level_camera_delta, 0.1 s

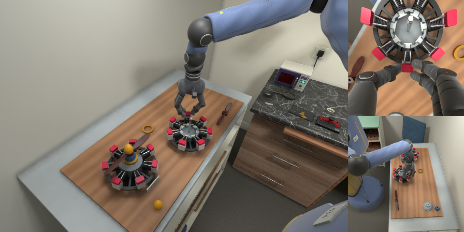R 89 570 676, 0 100 0, -100 0 -1, 19, tips 0 -21 177, 15 22 178, -15 21 178. Base. Camera 672, 3 66 75, 100 -4 0

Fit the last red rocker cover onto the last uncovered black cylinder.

R500506500500500500485t500509497i500491497m500494498 B500500500
